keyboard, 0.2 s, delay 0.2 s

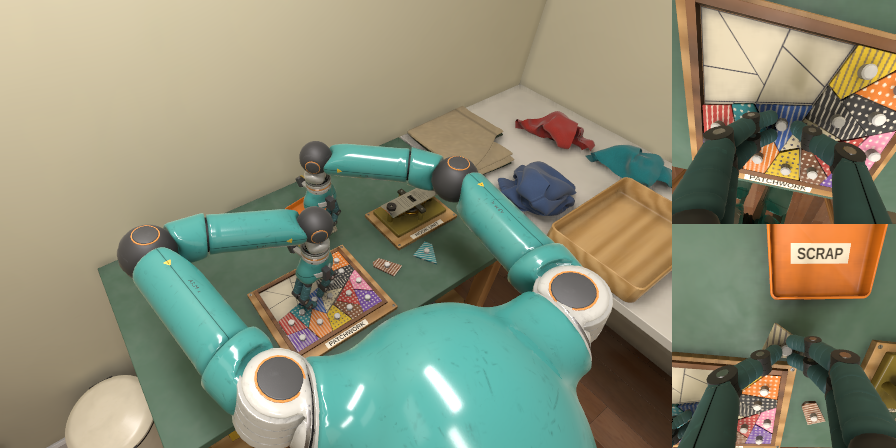R -40 825 758, 4 100 4, 71 -5 70, 4, tips 0 -10 144, 12 11 146, -12 10 146. L -55 846 560, -4 100 -4, 72 5 69, 13, tips 0 16 145, 12 -15 146, -12 -15 146. Base. Camera 882, -1 73 68, 100 1 0

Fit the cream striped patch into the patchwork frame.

R> x4 L> a1 r13 w2 z3
